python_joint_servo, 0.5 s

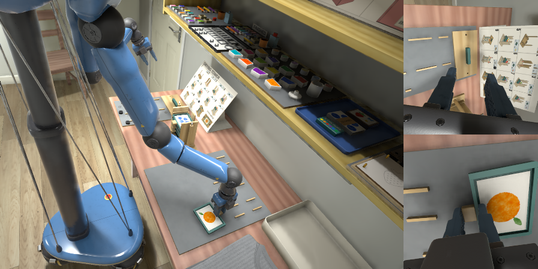R joints 36 21 53 0 -74 48, 453 -484 32, 0 0 -100, -99 -10 0, 25. L joints 36 -6 132 19 -99 -132, 421 379 309, 53 0 -85, 82 -23 51, 46. Torso joints 840. Base. Camera -29 -920 954, 44 63 -64, 88 -44 17
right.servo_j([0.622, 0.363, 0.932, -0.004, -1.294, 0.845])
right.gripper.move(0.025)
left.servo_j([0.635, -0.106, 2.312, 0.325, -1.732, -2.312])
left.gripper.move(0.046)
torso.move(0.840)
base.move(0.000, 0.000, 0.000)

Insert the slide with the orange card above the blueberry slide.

right.servo_j([0.462, 0.095, 1.441, 0.000, -1.535, 0.697])
right.gripper.move(0.019)
left.servo_j([0.632, -0.106, 2.312, 0.323, -1.732, -2.310])
